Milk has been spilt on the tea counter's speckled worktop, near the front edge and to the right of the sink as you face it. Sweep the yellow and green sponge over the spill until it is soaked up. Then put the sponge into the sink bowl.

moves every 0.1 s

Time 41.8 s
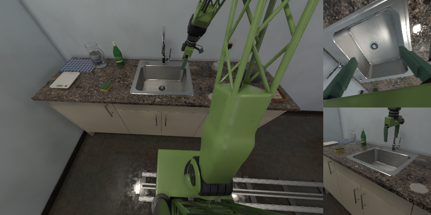C554 R539614435487598514482512402104e548477337

hold
B500500504
B500502513
B500504526
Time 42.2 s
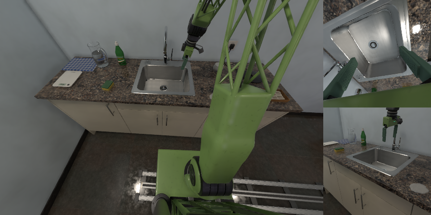C554 R539614435486598514482512402104e549477337

B500505539
B500507550
B501508559
B502509567
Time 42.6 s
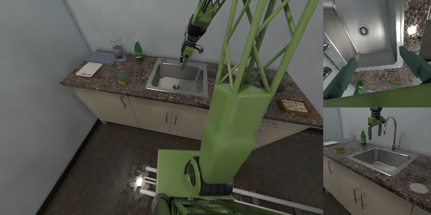C554 R539614435487598514482512402104e551477337

B501510572
B502510575
B503510575
B503510573
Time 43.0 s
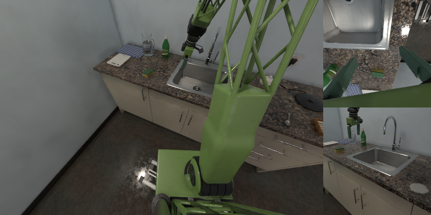C554 R539614435487598514482511402104e551477337

B504509568
B504507562
B503506553
B503505543
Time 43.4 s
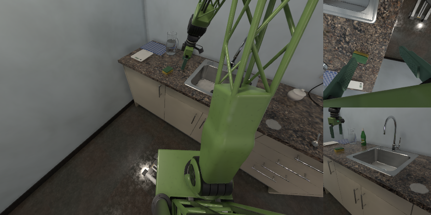C554 R539614435487598514482512402104e550477337

B503503532
B501502519
hold
hold
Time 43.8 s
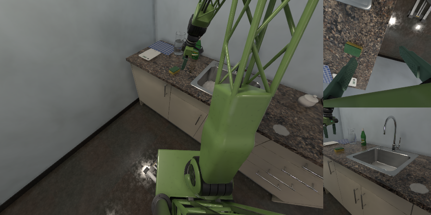C554 R539614435487598514482512402104e548477337

hold
hold
hold
hold
